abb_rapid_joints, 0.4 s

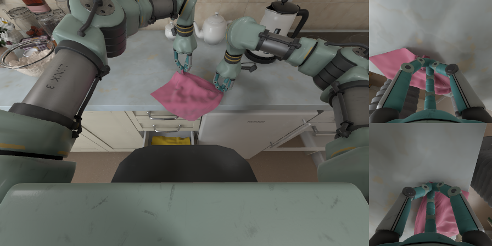R joints 84 33 -86 92 119 -111 -49, 543 -176 924, 3 -2 -100, -81 59 -4, 0, tips 0 -3 146, 5 5 145, -6 4 146. L joints 100 -3 -113 45 -96 97 -16, 622 -4 972, 0 0 -100, 86 -51 0, 0, tips 0 3 147, 7 -3 147, -6 -5 146. Torso joints 368. Base. Head 0 60. Camera 94 -1 1385, 50 0 -87, 0 -100 0
T_ROB_R: MoveAbsJ [84.2,33.5,-85.9,92.4,118.7,-110.6,-49.3], vmax, fine, tool0;
T_ROB_R: g_MoveTo 0.0;
T_ROB_R: Set_thumb [0.0,-2.8,146.3];
T_ROB_R: Set_index [4.6,5.0,145.2];
T_ROB_R: Set_middle [-6.2,4.0,145.5];
T_ROB_L: MoveAbsJ [99.9,-2.9,-112.6,45.3,-96.1,97.1,-15.7], vmax, fine, tool0;
T_ROB_L: g_MoveTo 0.0;
T_ROB_L: Set_thumb [0.0,3.2,146.7];
T_ROB_L: Set_index [7.2,-3.3,146.7];
T_ROB_L: Set_middle [-6.0,-4.9,146.3];
Set_torso [367.6];
Set_base [0.0,0.0,0.0];
Set_head [-0.1,59.9];

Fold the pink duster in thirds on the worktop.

T_ROB_R: MoveAbsJ [83.8,33.5,-86.1,92.2,118.4,-110.5,-49.5], vmax, fine, tool0;
T_ROB_R: g_MoveTo 49.7;
T_ROB_R: Set_thumb [0.0,28.9,120.5];
T_ROB_R: Set_index [-30.1,-17.2,108.2];
T_ROB_R: Set_middle [30.0,-17.1,107.2];
T_ROB_L: MoveAbsJ [99.8,-3.0,-112.7,45.0,-96.1,97.2,-16.0], vmax, fine, tool0;
T_ROB_L: g_MoveTo 53.0;
T_ROB_L: Set_thumb [0.0,-29.7,119.5];
T_ROB_L: Set_index [-32.7,18.3,105.3];
T_ROB_L: Set_middle [32.0,18.8,105.9];
Set_base [-0.1,0.0,0.0];
